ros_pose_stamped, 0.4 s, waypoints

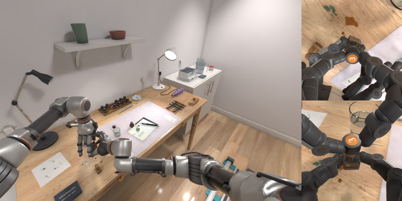R 692 39 828, 70 55 -45, 66 -74 11, 17, tips 0 -19 144, 23 79 145, 0 16 145, -23 88 140. L 694 43 867, 0 0 -100, 88 -48 0, 15, tips 0 18 144, 23 -78 145, 0 -15 146, -23 -78 145. Base. Camera 131 -39 1423, 76 -36 -53, -43 -90 0
right_pose: {position: {x: 0.6921, y: 0.0392, z: 0.8277}, orientation: {x: -0.787, y: -0.328, z: -0.503, w: 0.142}}
right_gripper: {position: 0.0169}
right_thumb: {thumb_x: 0.0000, thumb_y: -0.0186, thumb_z: 0.1437}
right_index: {index_x: 0.0230, index_y: 0.0788, index_z: 0.1447}
right_middle: {middle_x: 0.0000, middle_y: 0.0160, middle_z: 0.1455}
right_ring: {ring_x: -0.0230, ring_y: 0.0885, ring_z: 0.1404}
left_pose: {position: {x: 0.6943, y: 0.0432, z: 0.8670}, orientation: {x: -0.860, y: -0.511, z: 0.000, w: 0.002}}
left_gripper: {position: 0.0152}
left_thumb: {thumb_x: 0.0000, thumb_y: 0.0183, thumb_z: 0.1442}
left_index: {index_x: 0.0230, index_y: -0.0780, index_z: 0.1452}
left_middle: {middle_x: 0.0000, middle_y: -0.0145, middle_z: 0.1457}
left_ring: {ring_x: -0.0230, ring_y: -0.0777, ring_z: 0.1449}
base: {forward: 0.0000, left: 0.0000, turn_left: 0.000}

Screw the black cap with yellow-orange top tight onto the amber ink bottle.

right_pose: {position: {x: 0.6919, y: 0.0393, z: 0.8279}, orientation: {x: -0.787, y: -0.328, z: -0.503, w: 0.142}}
right_gripper: {position: 0.0022}
right_thumb: {thumb_x: 0.0000, thumb_y: 0.0108, thumb_z: 0.1270}
right_index: {index_x: 0.0230, index_y: 0.0792, index_z: 0.1447}
right_middle: {middle_x: 0.0000, middle_y: -0.0288, middle_z: 0.1144}
right_ring: {ring_x: -0.0230, ring_y: 0.0892, ring_z: 0.1402}
left_pose: {position: {x: 0.6942, y: 0.0431, z: 0.8566}, orientation: {x: -0.866, y: -0.499, z: 0.000, w: 0.001}}
left_gripper: {position: 0.0001}
left_thumb: {thumb_x: 0.0000, thumb_y: 0.0002, thumb_z: 0.1369}
left_index: {index_x: 0.0230, index_y: -0.0780, index_z: 0.1453}
left_middle: {middle_x: 0.0000, middle_y: 0.0135, middle_z: 0.1307}
left_ring: {ring_x: -0.0230, ring_y: -0.0781, ring_z: 0.1447}
base: {forward: 0.0000, left: 0.0001, turn_left: 0.000}
